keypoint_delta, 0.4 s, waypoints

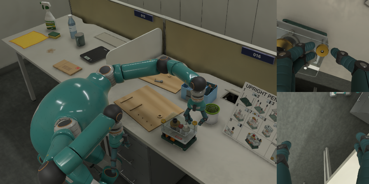R -146 970 874, 0 100 0, 28 0 96, 126, tips 0 -75 146, 12 74 147, -12 74 147. L 213 1062 1164, -3 100 1, 89 3 -45, 31, tips 0 25 146, 12 -24 147, -12 -23 147. Base. Camera 1196, -4 59 81, 100 7 0

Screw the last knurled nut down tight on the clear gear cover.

R500500500 L500500500487499507513500493t500492500i500508500m500508500 B500500500
